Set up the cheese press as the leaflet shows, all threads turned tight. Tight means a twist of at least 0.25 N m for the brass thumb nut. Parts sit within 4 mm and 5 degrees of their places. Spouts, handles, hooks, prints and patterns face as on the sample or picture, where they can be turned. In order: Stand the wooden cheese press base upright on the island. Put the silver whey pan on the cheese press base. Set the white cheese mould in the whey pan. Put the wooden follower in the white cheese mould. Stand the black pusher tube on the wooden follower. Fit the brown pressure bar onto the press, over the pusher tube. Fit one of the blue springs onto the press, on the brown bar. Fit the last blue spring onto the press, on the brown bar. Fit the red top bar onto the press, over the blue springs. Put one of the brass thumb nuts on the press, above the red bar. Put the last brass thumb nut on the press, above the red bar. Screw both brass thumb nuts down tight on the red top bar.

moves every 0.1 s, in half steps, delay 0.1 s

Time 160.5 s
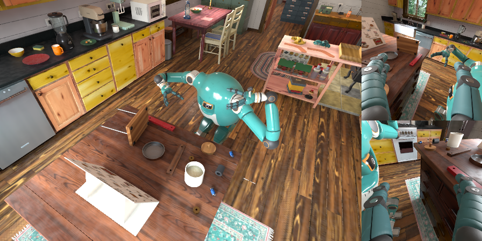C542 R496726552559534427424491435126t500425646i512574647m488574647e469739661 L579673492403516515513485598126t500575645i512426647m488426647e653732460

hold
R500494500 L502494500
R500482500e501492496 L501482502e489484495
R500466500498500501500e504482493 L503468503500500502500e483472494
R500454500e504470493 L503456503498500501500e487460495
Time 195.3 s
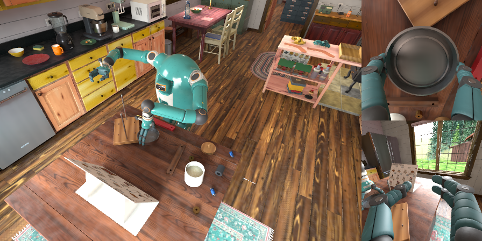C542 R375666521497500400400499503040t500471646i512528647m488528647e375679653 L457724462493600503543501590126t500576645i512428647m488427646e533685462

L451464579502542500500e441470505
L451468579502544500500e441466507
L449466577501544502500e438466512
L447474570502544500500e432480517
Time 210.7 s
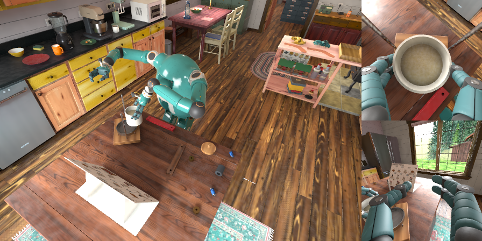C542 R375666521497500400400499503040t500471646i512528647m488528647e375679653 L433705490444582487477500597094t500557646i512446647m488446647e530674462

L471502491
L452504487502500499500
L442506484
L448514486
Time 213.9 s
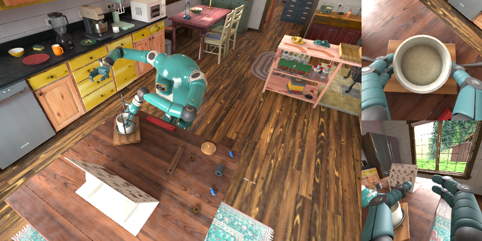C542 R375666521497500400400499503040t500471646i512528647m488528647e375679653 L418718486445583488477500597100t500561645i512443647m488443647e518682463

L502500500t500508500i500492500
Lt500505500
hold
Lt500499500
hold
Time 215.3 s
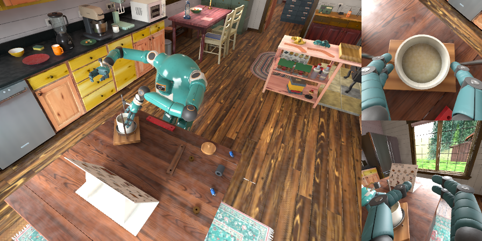C542 R375666521497500400400499503040t500471646i512528647m488528647e375679653 L420716486445583488477500597116t500568645i512434647m488434647e520681463

L527458506
L519470505
L512484503
hold
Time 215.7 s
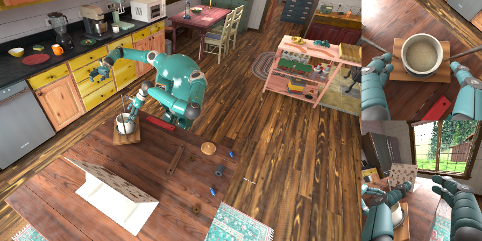C542 R375666521497500400400499503040t500471646i512528647m488528647e375679653 L426708488445583488477499597116t500568645i512434647m488434647e523676462

hold
hold
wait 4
L513494499t500493500i500506500m500506500
L530490497500502498500t500487500i500512500m500511500
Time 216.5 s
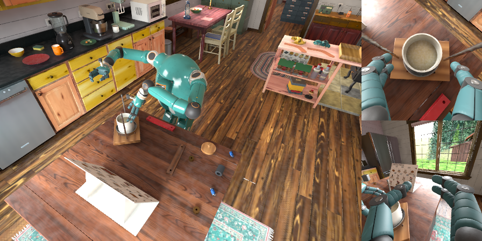C542 R375666521497500400400499503040t500471646i512528647m488528647e375679653 L426707488445583488477499597116t500567645i512434647m488434647e525675462

L556492488499504494500i500511500m500511500
L580498482500504490500t500492500i500511500m500511500
L596502477500506490500t500496500i500511500m500511500
L602504475501506488500t500496500i500511500m500511500
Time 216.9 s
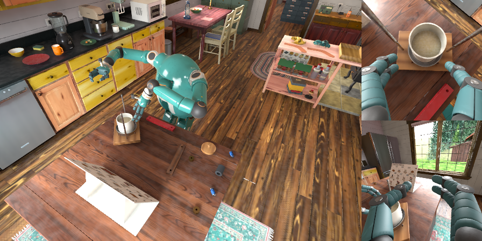C542 R375666521497500400400499503040t500471646i512528647m488528647e375679653 L438706485448585489479500598092t500555645i512446647m488446647e534673461

L602506475501506488500t500494500i500511500m500511500
L600506474501506488500t500492500i500512500m500512500
L600506474501506488500t500491500i500512500m500512500
L600506474501506488500t500491500i500512500m500512500
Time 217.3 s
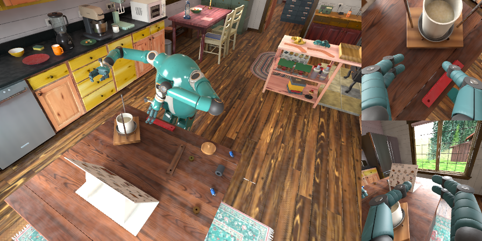C542 R375666521497500400400499503040t500471646i512528647m488528647e375679653 L460707480455589491484502599072t500549645i512459647m488459647e558668465

L600506474501506488500t500492500i500505500m500505500
L600506474501506488500t500489500i500505500m500505500
L601506472501506488500t500488500i500504500m500503500
L601504472501506488500t500493499i500508498m500508498
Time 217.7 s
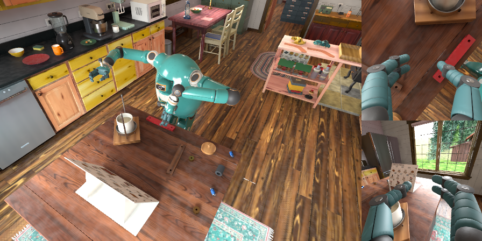C542 R375666521497500400400499503040t500471646i512528647m488528647e375679653 L486708473463593494490503599049t500536645i512469647m488470647e584653482

L603504473501506488500t500498500i500502500m500502500e554432586
L603506473501508488500t500494499i500504499m500504499e541444581
L603506473501508488500t500485497i500510498m500510498
L603506473501506488500t500499500i500498500m500498500
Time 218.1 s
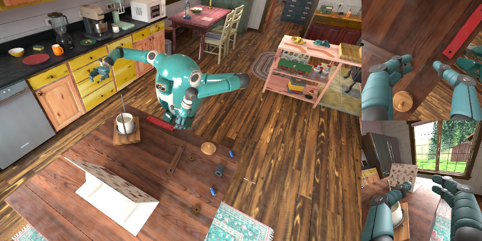C542 R375666521497500400400499503040t500471646i512528647m488528647e375679653 L506709468470595496494503600040t500530645i512474646m488474646e593642496

L601504472501506488500m500496501
L600506474501508488500t500507502
L603508473503508488500
L601508472503508488500
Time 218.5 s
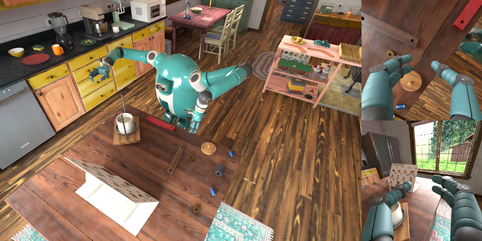C542 R375666521497500400400499503040t500471646i512528647m488528647e375679653 L531711461479598499500502600039t500529645i512473646m488473646e598634512

L594510475501506488500
L585512479501506488500
L557518485
L528522492501502496500
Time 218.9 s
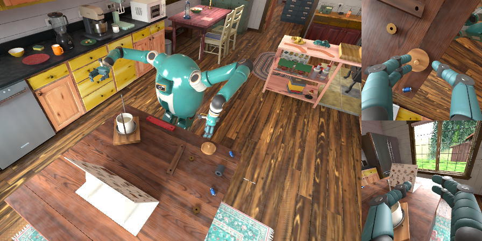C542 R375666521497500400400499503040t500471646i512528647m488528647e375679653 L549713457486599501505500600040t500529646i512472646m488473647e599633515

L511516496
hold
hold
hold
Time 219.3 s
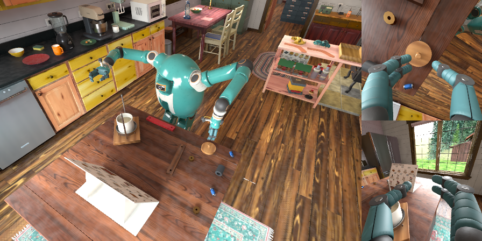C542 R375666521497500400400499503040t500471646i512528647m488528647e375679653 L553716455488599501505499600040t500529646i512472646m488473647e599634515

hold
L500512498t500496500i500503500m500504500
L503524497t500495500i500504500
L506538493m500504500
L506548493t500497499
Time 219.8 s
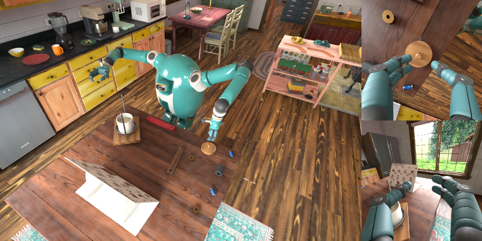C542 R375666521497500400400499503040t500471646i512528647m488528647e375679653 L554719455488599501505499600035t500526646i512474646m488475647e598634514

L503552495t500491497i500506499m500507498
L501550496t500497499i500501500m500502499
L500542498t500502501m500499501
L500534500m500497501
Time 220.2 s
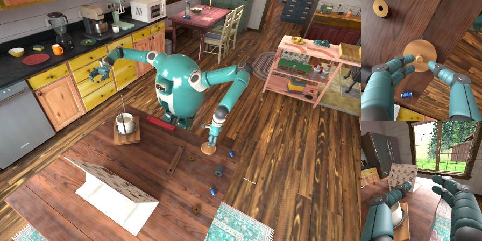C542 R375666521497500400400499503040t500471646i512528647m488528647e375679653 L555729454488599501506499600023t500520644i512478646m488480645e597636509

L498526500i500499501
L500522500
hold
L500504500
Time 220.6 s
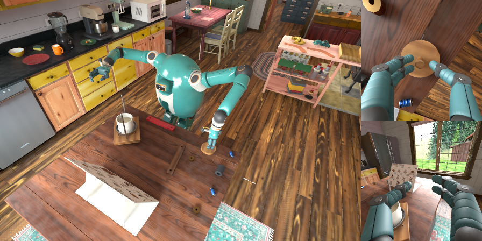C542 R375666521497500400400499503040t500471646i512528647m488528647e375679653 L555736454488599501505499600030t500524645i512477647m488477647e597638506

hold
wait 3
L500498500
hold
L500498500
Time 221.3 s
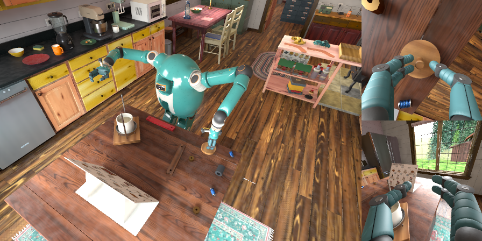C542 R375666521497500400400499503040t500471646i512528647m488528647e375679653 L555736454488599501505499600030t500524645i512477647m488477646e597638506

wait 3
Lt500495500i500506500m500505500
hold
Lt500495500i500506500m500505500
Lt500495500i500506500m500505500
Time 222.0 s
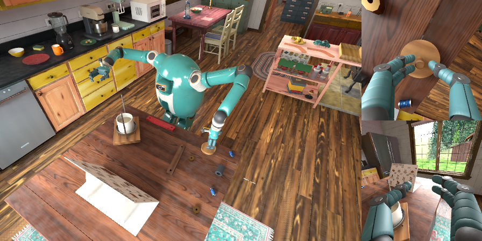C542 R375666521497500400400499503040t500471646i512528647m488528647e375679653 L555736454488599501506499600023t500521645i512480647m488480647e597638506

Lt500495500i500506500m500505500
Lt500495500i500506500m500505500
Lt500495500i500506499m500505500
Lt500499500i500501499m500505500
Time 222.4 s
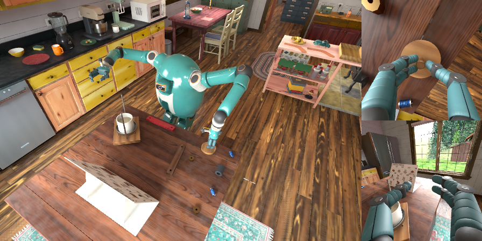C542 R375666521497500400400499503040t500471646i512528647m488528647e375679653 L555736454488599501505499600012t500515646i512486647m488485647e597638506

Lt500496498i500504498m500502499
Lt500491496i500508497m500506497
Lt500485493i500512495m500510495
Lt500485493i500512495m500511495
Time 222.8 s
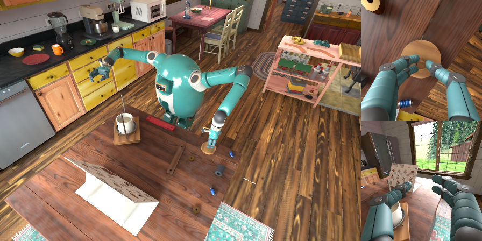C542 R375666521497500400400499503040t500471646i512528647m488528647e375679653 L555736454488599501505499600009t500514645i512488646m488487646e597638506

Lm500510496
Li500511496
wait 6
L500490500
L500474500
L485456503
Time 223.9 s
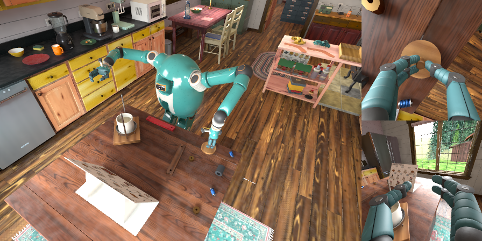C542 R375666521497500400400499503040t500471646i512528647m488528647e375679653 L555735454488599501505499600008t500513645i512489646m488488646e597637506

L460442511
L436444520
L415456523
L401468526e492520463
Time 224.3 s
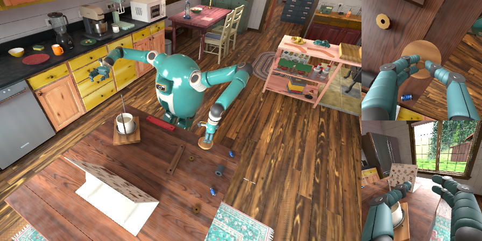C542 R375666521497500400400499503040t500471646i512528647m488528647e375679653 L544723457488599501505500600008t500513645i512488646m488488646e596636507

L397474527
L398476525
L399480528
L397480527
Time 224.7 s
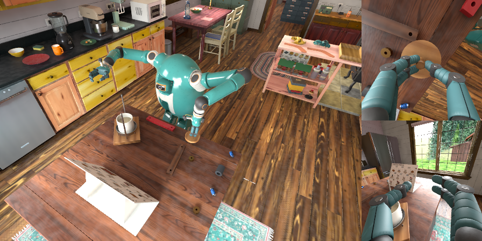C542 R375666521497500400400499503040t500471646i512528647m488528647e375679653 L525718462488599501505500600008t500513645i512488646m488488646e594641498

L397478527
L398478525500498500500
L398478525
L397478527e401558424
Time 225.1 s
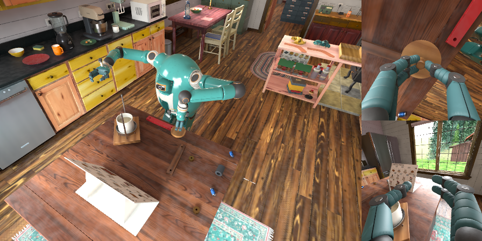C542 R375666521497500400400499503040t500471646i512528647m488528647e375679653 L502714468488599501505500600008t500513645i512488646m488488646e583654480

L397478527e394544436
L397478527e385532449
L397478527e382524460
L397476527e381514474
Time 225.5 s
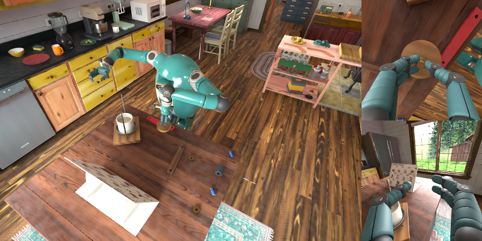C542 R375666521497500400400499503040t500471646i512528647m488528647e375679653 L479709474488599501504500600008t500513645i512488646m488488646e559665466

L399478528e384506485
L397478527e386500496
R500502500 L397480527e388496505
L400478526
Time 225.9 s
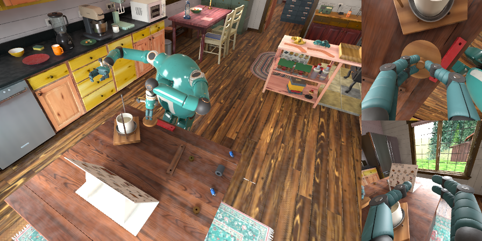C542 R375666521497500400400499503040t500471646i512528647m488528647e375679653 L457704480489599501504500600008t500513645i512488646m488488646e533667462

L406480525
L423482521
L448486512
L470492507
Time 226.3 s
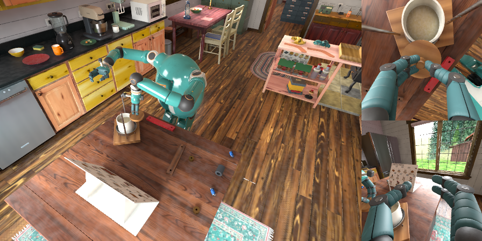C542 R374666521497500400400499503040t500471646i512528647m488528647e375679653 L437700485489599501504500600008t500513645i512488646m488488646e512665466

hold
hold
hold
L500500500
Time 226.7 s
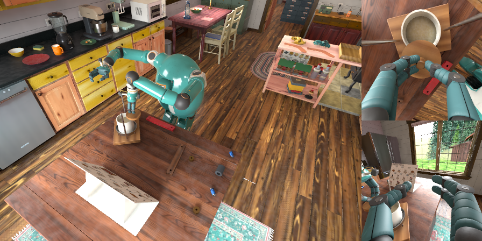C542 R375666521497500400400499503040t500471646i512528647m488528647e375679653 L433699486488599500504500600008t500513645i512488646m488488646e508664467

hold
L500502500
hold
L500500500
L500498500500498500500
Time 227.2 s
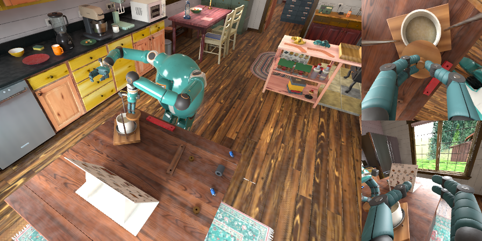C542 R375666521497500400400499503040t500471646i512528647m488528647e375679653 L433700486488599500504500600008t500513645i512488646m488488646e508665467

hold
L498498500
L487500501
L473504502
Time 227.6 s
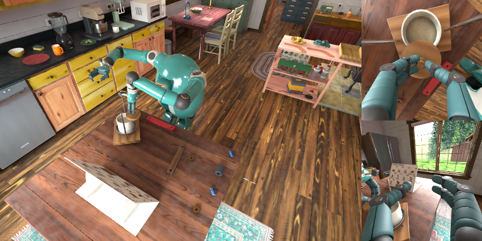C542 R375666521497500400400499503040t500471646i512528647m488528647e375679653 L432699486488599500504500600008t500513645i512488646m488488646e508664467

L454506502498500500500
L442508501496500501500
L444510501496500501500
L453514499496500501500
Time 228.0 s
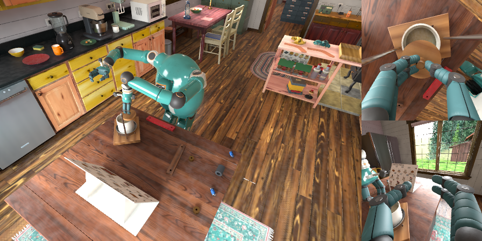C542 R375666521497500400400499503040t500471646i512528647m488528647e375679653 L423701487488599499504501600008t500513645i512488646m488488646e500664471

L473518500
L492520500
L500518500
L502514500
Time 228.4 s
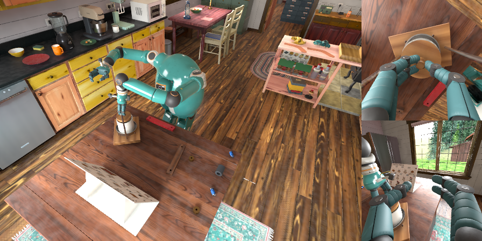C542 R375666521497500400400499503040t500471646i512528647m488528647e375679653 L417705487488599497504503600008t500513645i512488646m488488646e495666473

hold
Lm500511495
hold
hold
L500510500
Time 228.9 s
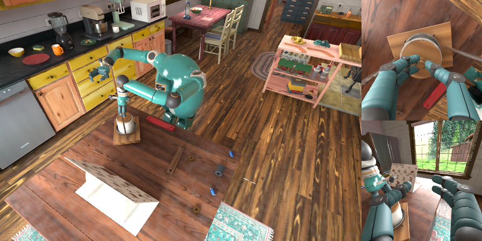C542 R375666521497500400400499503040t500471646i512528647m488528647e375679653 L417707487488599497504503600008t500513645i512488646m488488646e495667473

L500520500
L500526500
L500526500
L500522500
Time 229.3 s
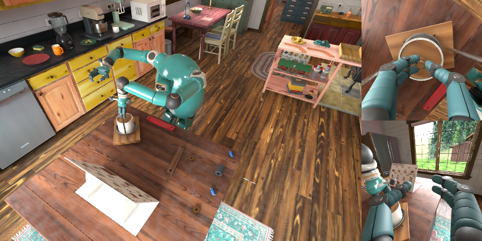C542 R375666521497500400400499503040t500471646i512528647m488528647e375679653 L417711487488599497504503600008t500513645i512489646m488488646e496669472

L500514500
hold
L500504500
hold
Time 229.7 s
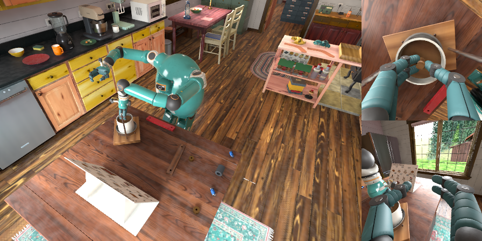C542 R375666521497500400400499503040t500471646i512528647m488528647e375679653 L417713487488599497504503600008t500513645i512489646m488488646e496670472

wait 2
R501492502 L500500500
hold
R502494500500500502500
hold
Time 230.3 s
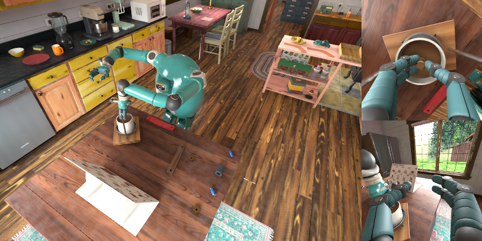C542 R375665521497500400400499503040t500471646i512528647m488528647e375678653 L417713487488599497504503600008t500513645i512488646m488488646e496670472

R501492502498500501500 L500500500
hold
hold
hold
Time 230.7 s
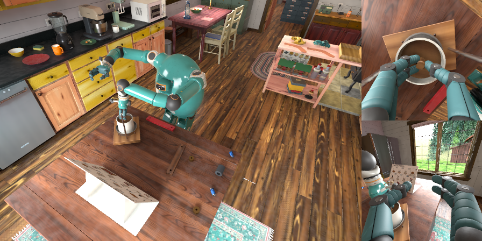C542 R375664521497499400400498503040t500471646i512528647m488528647e375679653 L417713487488599497504503600011t500515645i512487647m488486646e496670472

Lt500491496i500508497m500508497
Lt500497499i500502499m500502499
Lt500501500i500499500m500499500
Lt500502500i500498500m500498500
Lt500503500i500497500m500497500
Lt500504500i500495500m500496500
Lt500513500i500484500m500485500
Lt500516501i500482500m500484501
Lt500513500i500487499m500487500
